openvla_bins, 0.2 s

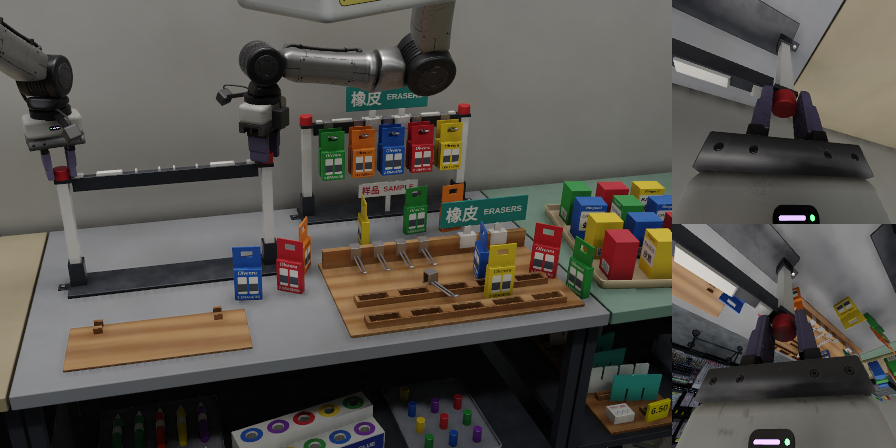R -138 -138 1420, -1 90 43, 42 -39 82, 28. L -502 -99 1339, 0 90 43, -89 20 -41, 28. Base. Camera 1583, 0 -90 -43

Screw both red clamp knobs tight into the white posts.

128 128 128 128 128 128 55 128 128 128 128 128 128 116 128 128 128
